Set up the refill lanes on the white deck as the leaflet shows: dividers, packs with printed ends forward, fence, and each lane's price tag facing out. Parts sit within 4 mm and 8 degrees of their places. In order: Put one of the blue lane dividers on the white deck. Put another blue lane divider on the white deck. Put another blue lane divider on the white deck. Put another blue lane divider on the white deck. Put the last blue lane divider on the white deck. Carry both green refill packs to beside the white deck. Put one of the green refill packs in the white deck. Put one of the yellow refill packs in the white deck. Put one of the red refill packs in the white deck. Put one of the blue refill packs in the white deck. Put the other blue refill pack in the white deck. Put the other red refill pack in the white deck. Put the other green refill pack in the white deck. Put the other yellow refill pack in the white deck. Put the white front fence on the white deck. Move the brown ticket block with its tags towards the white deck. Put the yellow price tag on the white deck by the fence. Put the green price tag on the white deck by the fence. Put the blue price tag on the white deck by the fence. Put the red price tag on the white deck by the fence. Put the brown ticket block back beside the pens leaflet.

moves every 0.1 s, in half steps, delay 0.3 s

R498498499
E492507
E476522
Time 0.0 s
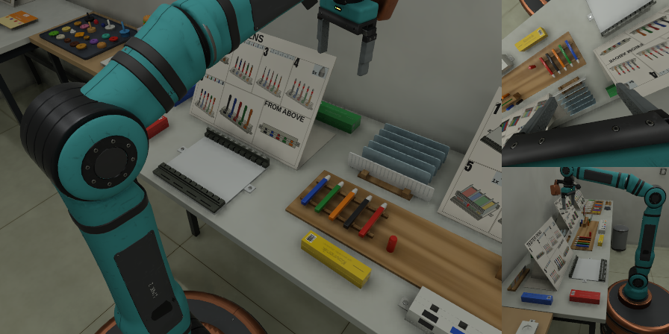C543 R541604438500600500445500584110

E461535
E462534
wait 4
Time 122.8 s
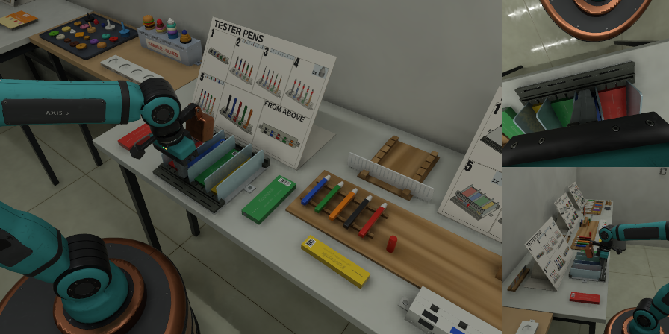C543 R448674432507599508424500565000

R421480562
R405502573
R397516580
R396520581501498502540
R396522581501498502540
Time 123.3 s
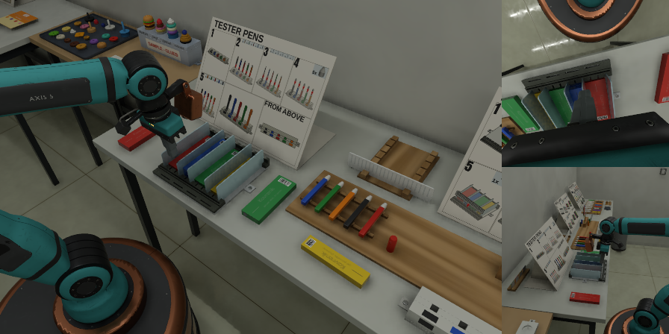C543 R442661437507599508424501565000

R399522581501498502540
R398522581501500502540
R398522581501500502531
R398522581
R401522578
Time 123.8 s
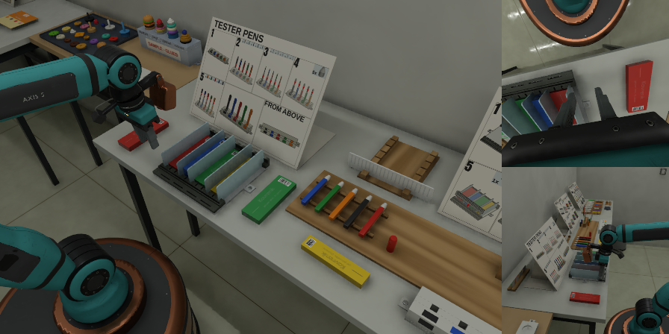C543 R423664453508599507424501565043

R412524569503498503500
R434528553
R457528533
R477522516501500502500
hold
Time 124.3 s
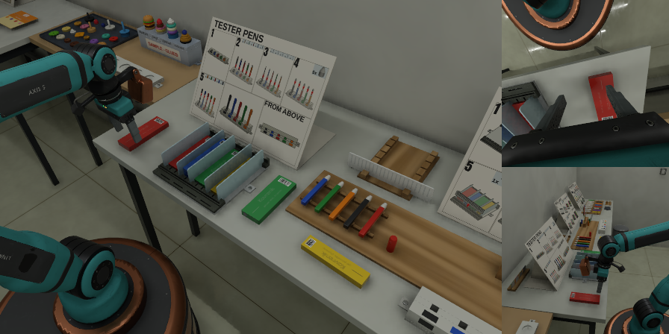C543 R405668467508599507424501564074

hold
hold
R498500501
hold
hold
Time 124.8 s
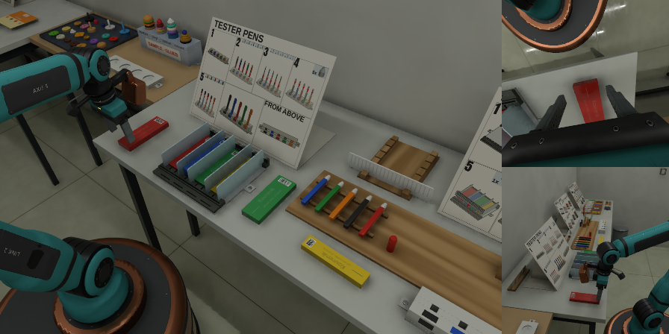C543 R399672471507599508423500564074

R498518501
R497538500
R497554500
R499558498
R500542500
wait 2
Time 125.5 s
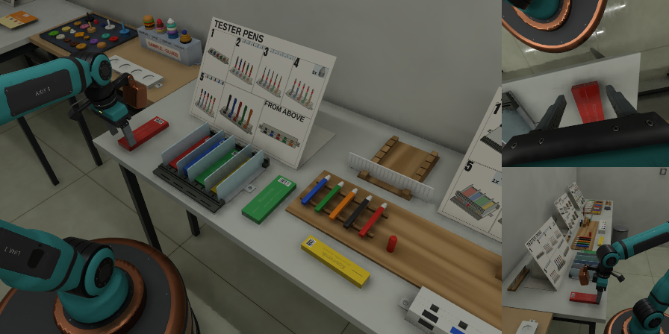C543 R399677472507599508423500564074

hold
hold
R497500500500500500460
R497498500500500500460
R497498500500500500460
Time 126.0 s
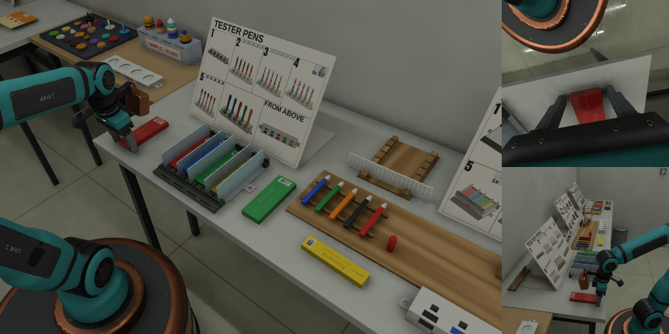C543 R399682472507599508423500564074

R499498498500500500490
R502490496500500500490
R508472491499500498490
R526456475497500500500
R550444453493500498500
R574438433490500498500
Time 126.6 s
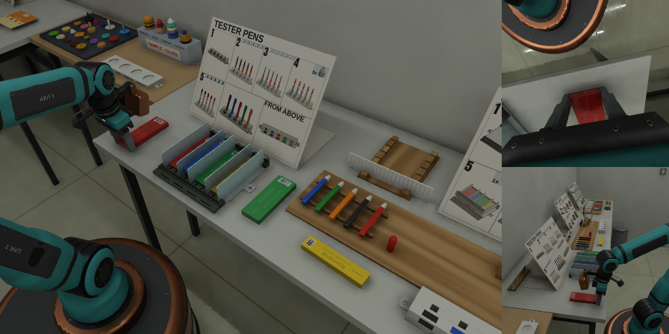C543 R399682471507599508423500564053

R589436416489500496500
R596432409488500495500
R601432406488500495500
R603432404486500496500
R603432404486500496500
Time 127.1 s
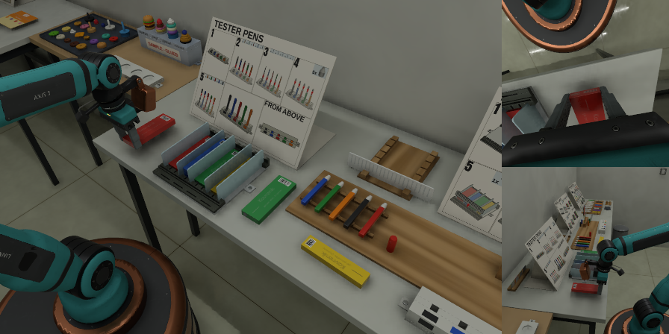C543 R408673463507600504423502564053

R596438410486500496500
R586450418486500496500
R569474435489500496500
R547504456
R528520474
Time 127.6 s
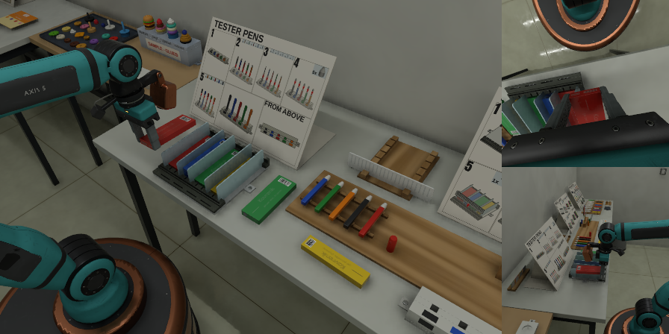C543 R427660446508600497423508564053

R513520487
hold
hold
hold
hold
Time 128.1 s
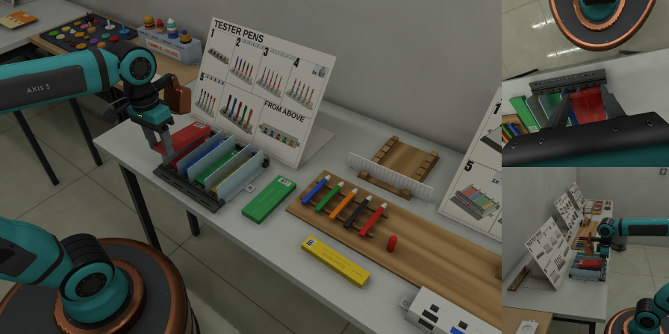C543 R437660437510599492424512563053

R500508500
R498516501
R497520503
R494516505502500499500
R494518502507500505500
R496522501513502513500
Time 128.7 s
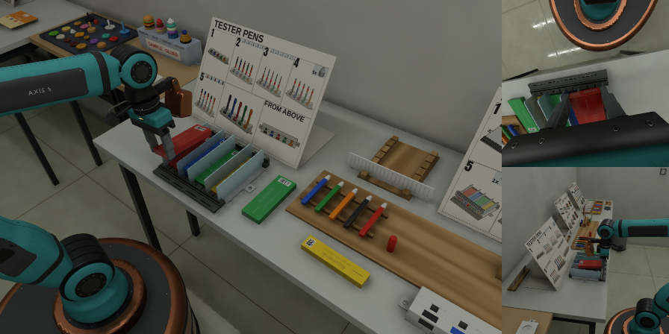C543 R437662437510599492424512563053

R499532498519502513500
R502542499520502509500
R499548498521502501500
R499550498519500495500
R499544498515500493500
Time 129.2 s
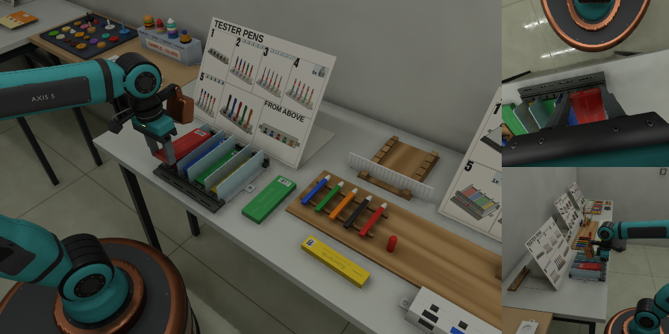C543 R436666437505600498423504564053

R499536498
R500524500
hold
hold
hold
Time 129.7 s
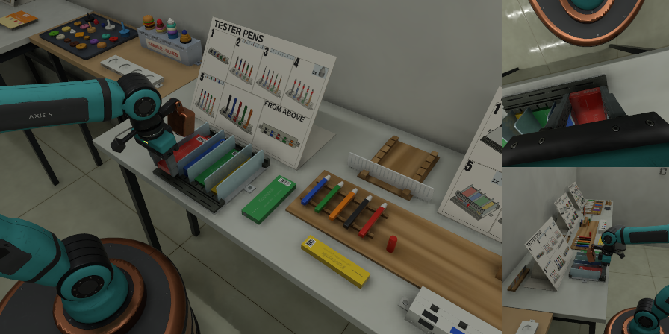C543 R436675437507599508424500565053

hold
R499498498500500500514
R499498498500500500509
hold
hold
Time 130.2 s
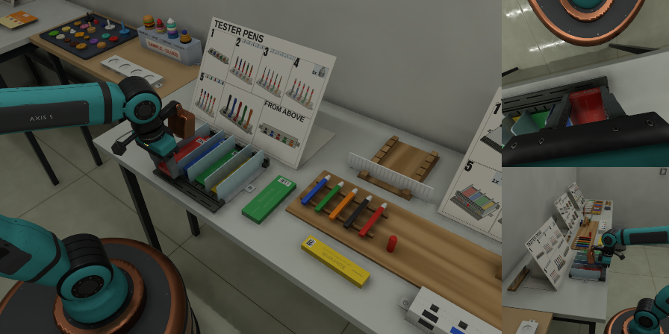C543 R436676437507599509424500565054

hold
R492500491
R485500482
R478500474
R477498472
R483498480
hold
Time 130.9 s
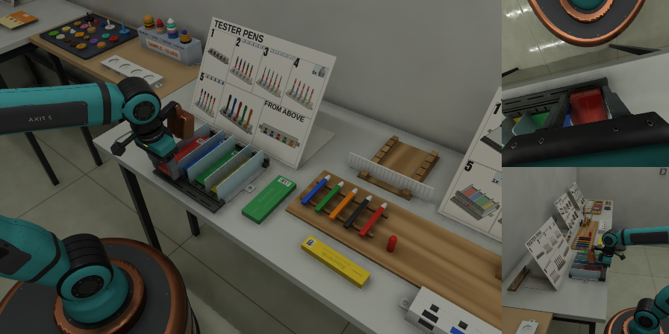C543 R435676436507599509424500565062

hold
hold
R499498498500500500460
R499498498500500500460
R499498498500500500468
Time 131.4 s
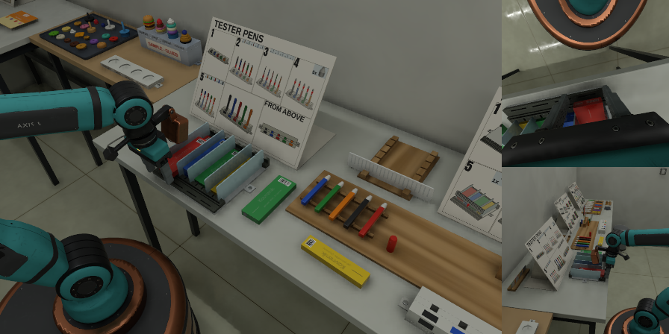C543 R432676433507599509424500565062

R500500500
hold
hold
R501498502
R508498509
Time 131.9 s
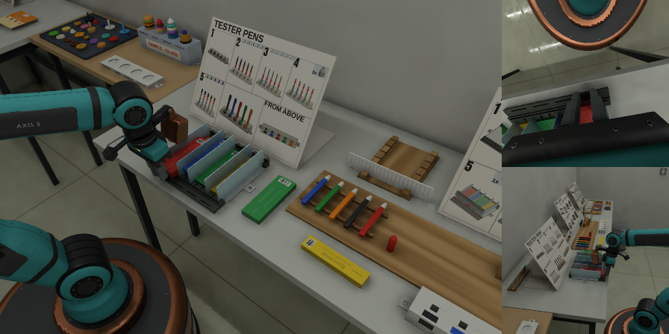C543 R432676433507599509424500565018

R515498518
R523500528
R527500532
R527500532
R523498530
R518498521
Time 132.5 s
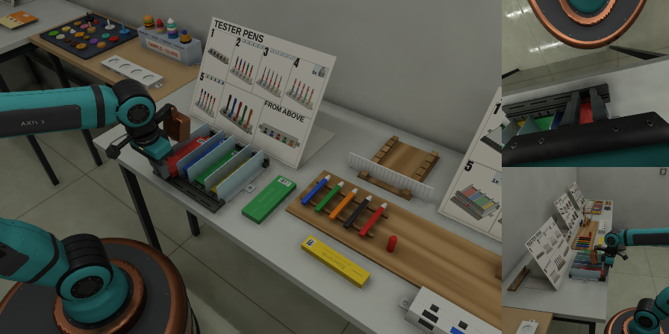C543 R434676435507599509424500565018

hold
hold
hold
hold
R500472500
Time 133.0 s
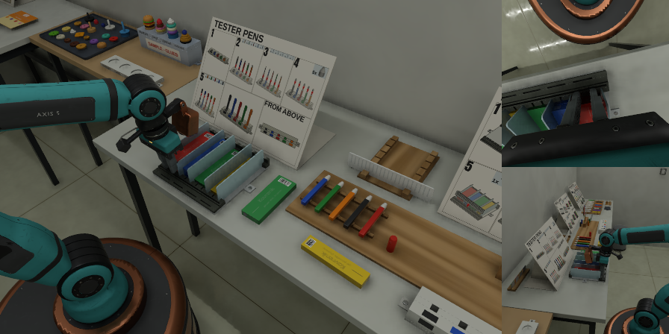C543 R438676440507599508424500565018

R502442499
R508412494
R520400483
R546420464
R574446445
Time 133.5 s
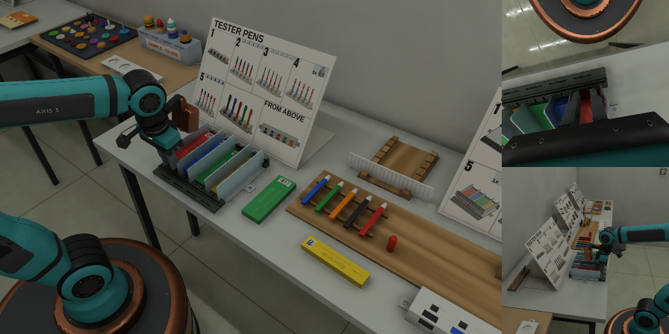C543 R439672440507599509424500565018

R600478426
R615496416497500500540
R623506410497500500540
R626510407497500500540
R626512404499500498533
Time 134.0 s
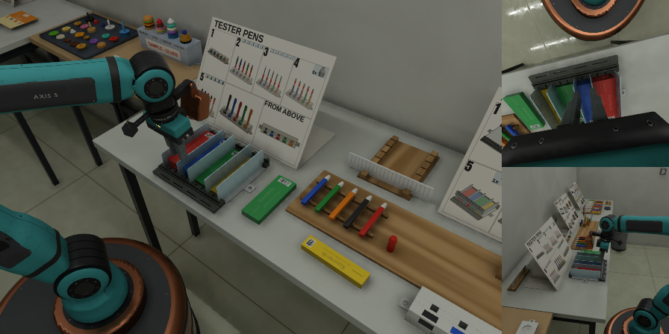C543 R450660432507599509424499564018

R628512403499498498500
R628512403
R623514407
R605522420
R583534437
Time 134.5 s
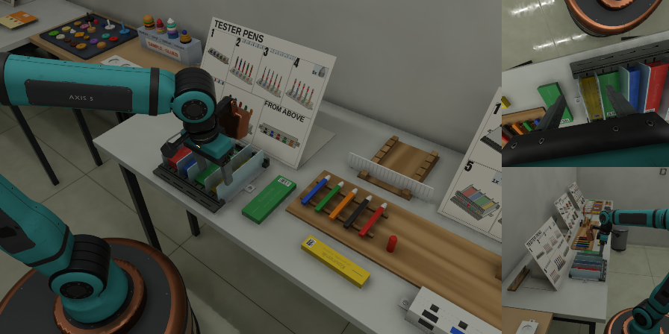C543 R473662415506599509423499564074

R551548458
R528556477
R510546490
hold
hold
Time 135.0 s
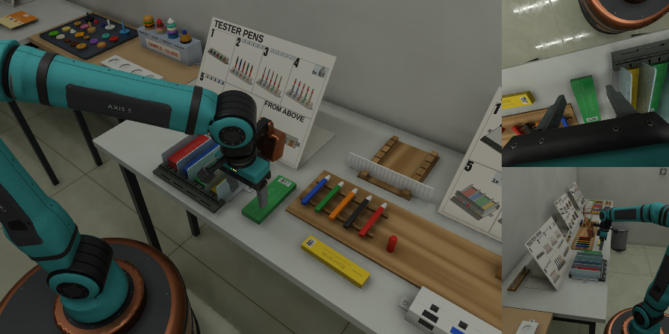C543 R491667402506599509423499564074

R497502500
R498500501
hold
hold
hold
R497518500
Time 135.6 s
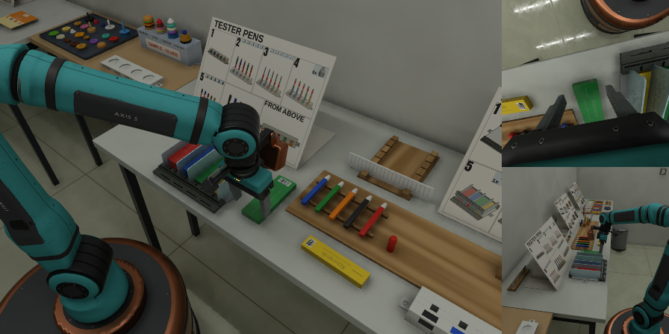C543 R491672401507599508423500564074

R497538500
R497554500
R499556498
R499542498
hold
R497508500
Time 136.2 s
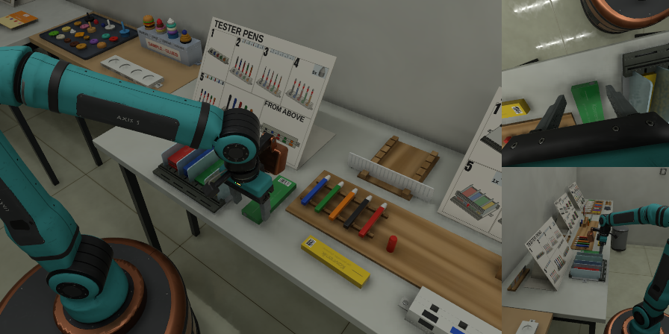C543 R491677401507599508423500564074

hold
hold
R497498500500500500460
R497498500500500500460
R497498500500500500460
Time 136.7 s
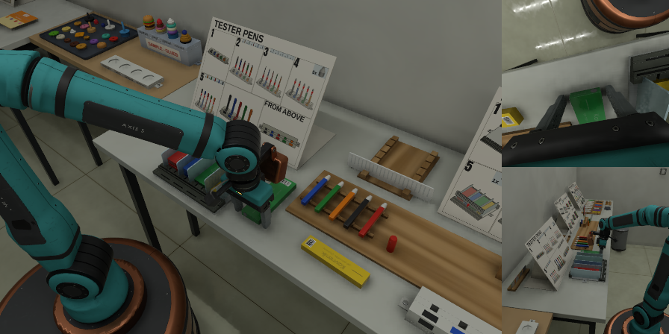C543 R491682401507599508423500564074

R497498500500500500490
R497482500500500500490
R496456501500500500490
R484424508
R466396518500500503500
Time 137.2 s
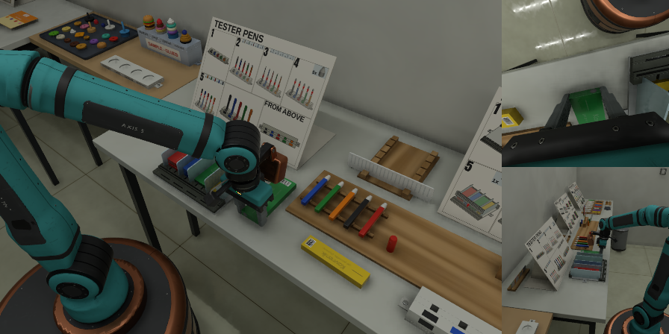C543 R491682401507599508423500564053

R437390534499500506500
R409404550500502513500
R386426563500502516500
R371448570503502519500
R367464572503502519500
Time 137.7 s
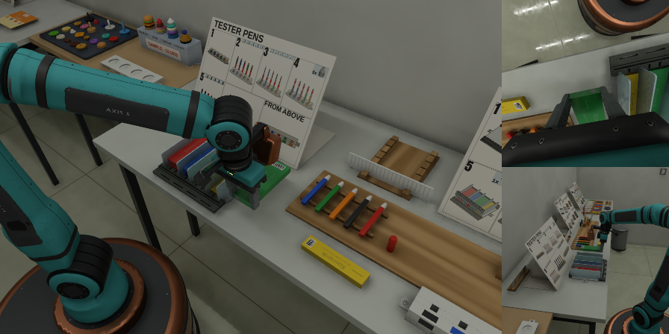C543 R486668404505600508423499564053

R371472570503502519500
R391486561
R420502545502500511500
R450514527
hold
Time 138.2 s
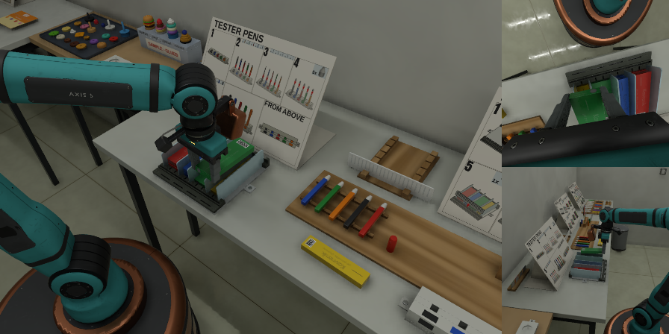C543 R463659417495600508425491565053

hold
hold
hold
hold
R497508500
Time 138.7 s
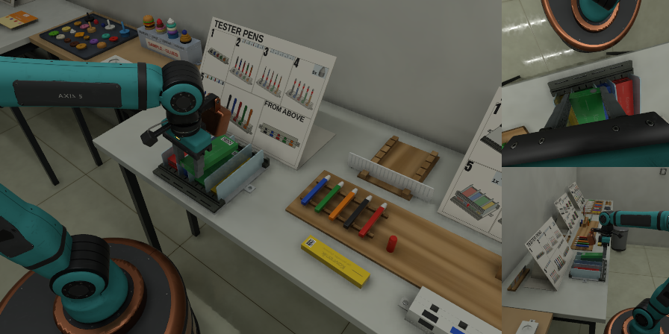C543 R455660422491599509425487565053

R499516498
R500520497
R505516496
R505516496495500491500
R502522496490500485500
R499532498489498478500
R494540500493498477500
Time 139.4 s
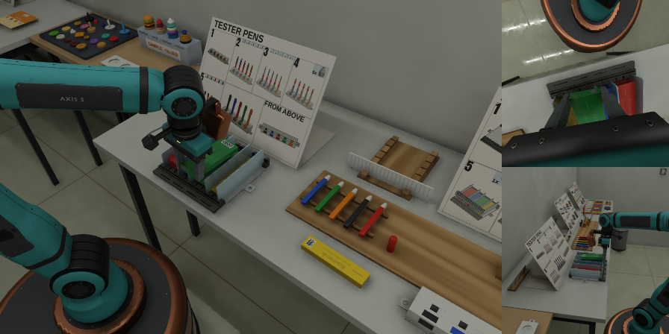C543 R455663421490599509425487565053

R497546500503498479500
R497548500509500482500
R499544498510500487500
R497538500
R499524498
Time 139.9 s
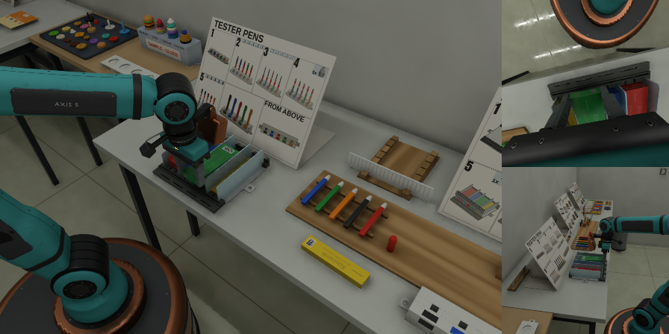C543 R455669421501600504424499565053

hold
hold
hold
hold
R498500501501500502514
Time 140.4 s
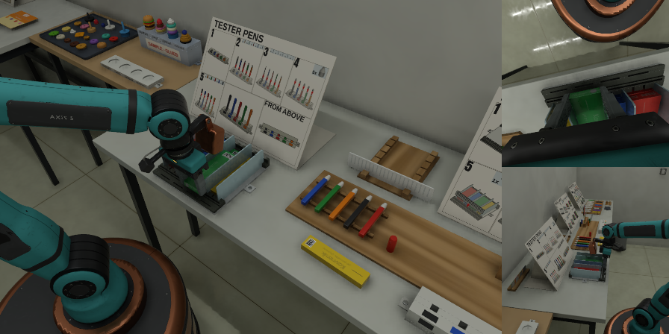C543 R455676421507599508424500564053

R498498501501500502509
hold
R499498498
R495498494
R487500485
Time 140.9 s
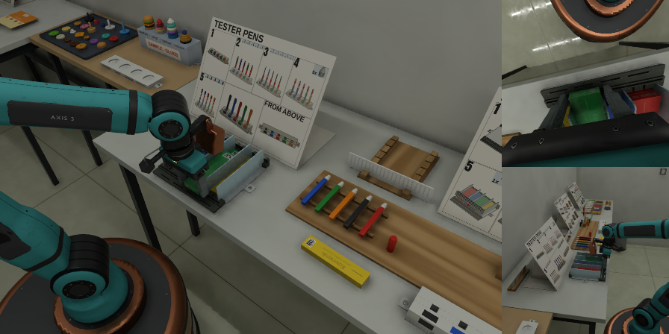C543 R455676421507599508424500565062

R479500476
R476500471
R478498474
hold
hold
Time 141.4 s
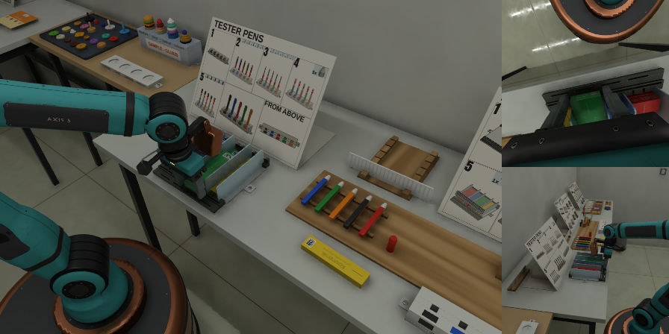C543 R454676419506599508424499565062

hold
hold
R499498498499500498460
R499498498499500498460
R499498498500500500468
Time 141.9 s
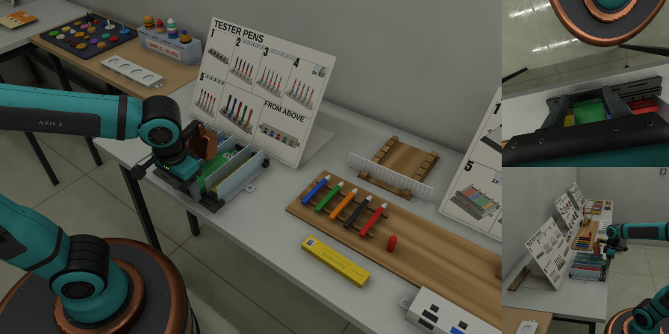C543 R451676417506599508424500565062

hold
R500500500
hold
R504500505
R512498514
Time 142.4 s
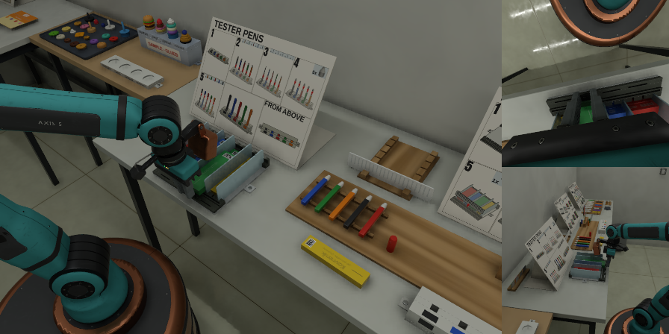C543 R451676417507599508424500565018

R519498523
R524498529
R527498532
R524498532
R522498526
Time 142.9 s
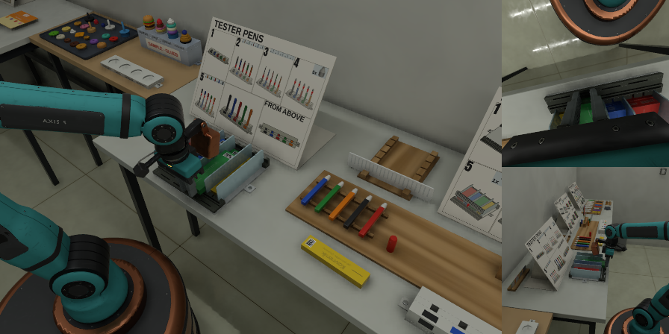C543 R453676419506599508424500564018

hold
R506498508
hold
hold
R499472498
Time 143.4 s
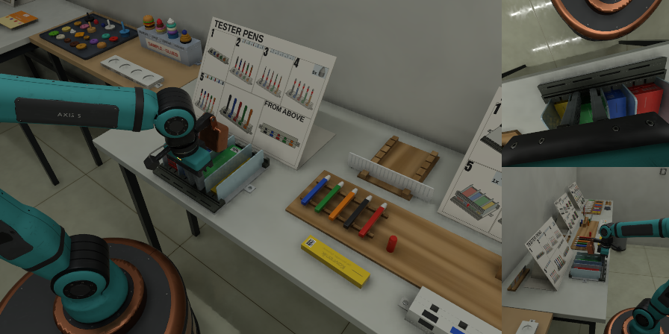C543 R458676424506599508424500565018

R500442497
R508412494
R518402485500498500500
R543422467500482500500
R567450449500464500500
R594482431500450500500
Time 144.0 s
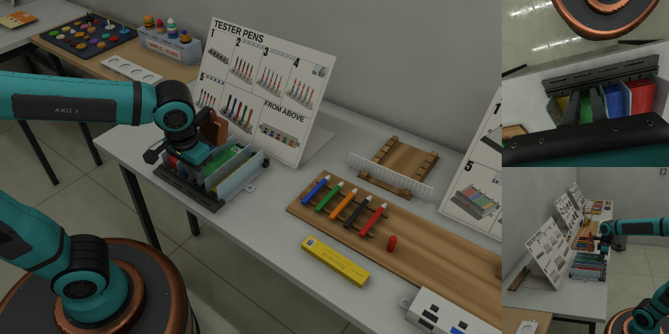C543 R458670424506599508424500565018

R611502418500442500536
R618512411499440498500
R623516407499438498500
R624518405499438498500
R624518405499438498500
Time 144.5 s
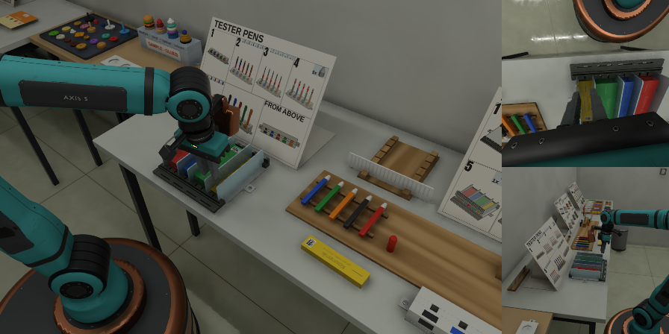C543 R470661415505599510412499547023

R624518405498438499500
R624518406498438500500
R624518405498438500500
R626520405498438500500
R624520405500438498500
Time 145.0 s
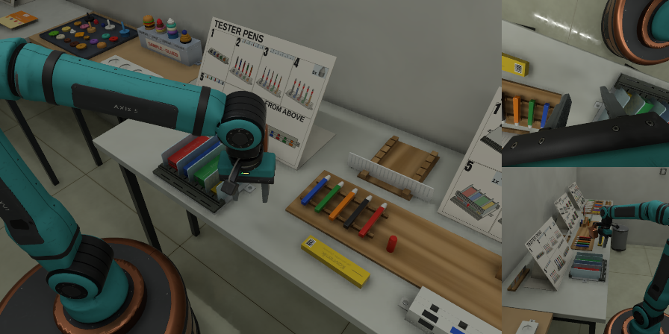C543 R494664398501599511400500509054

R624518406500438498500
R624518407498438500500
R624516406498438499500
R623518407498440499500
R618516409498442499500
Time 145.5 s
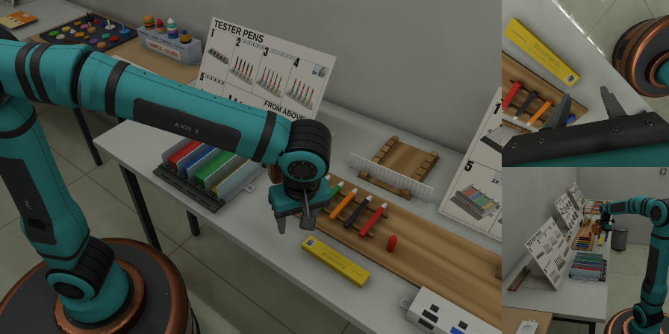C543 R517668380497599511405500468054

R603514421498450499500
R582510437498458499500
R551506459
hold
hold
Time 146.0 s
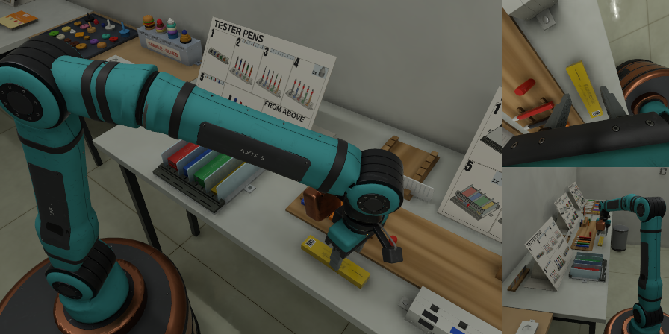C543 R540671363493599508424500435054

hold
hold
hold
hold
hold
R496496501
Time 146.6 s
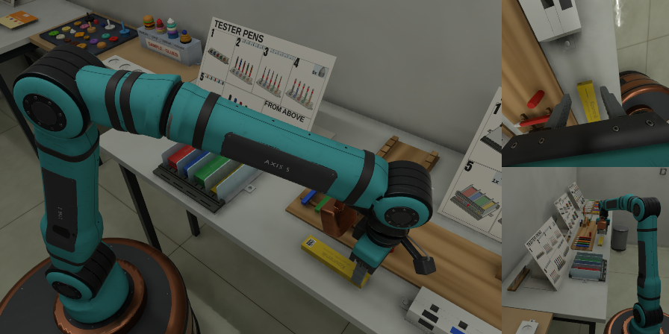C543 R547673357492599507432500427054

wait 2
R496516501
R496536501
R496552501
R497554500
R497538500
R497522500500500500460
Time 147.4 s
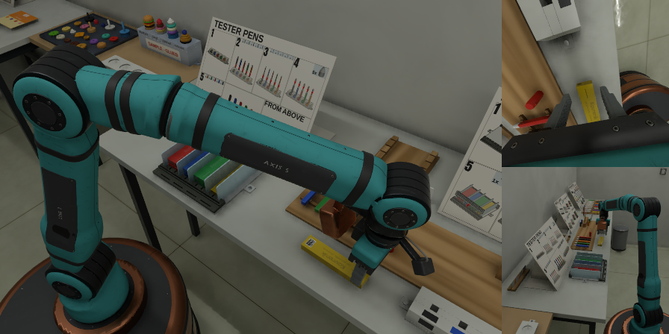C543 R547674358492599507432500427054

R499506501501500499460
R499500501500500500460
R497498500500500500490
R497496500500500500490
R494484503500500500490
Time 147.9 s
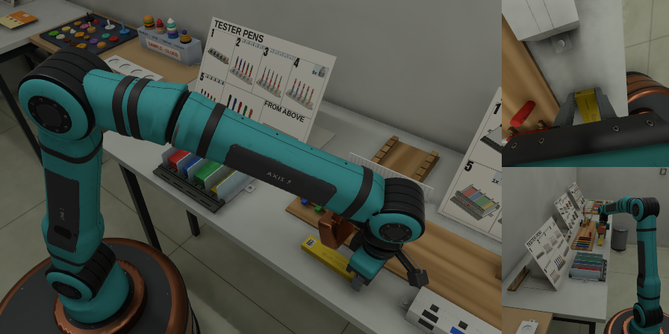C543 R547682357492599507432500427033

R488470508500504500500
R467464523499516501500
R439464540496532501500
R410466559494546503500
R390466572493558504500
R379464578494564508500
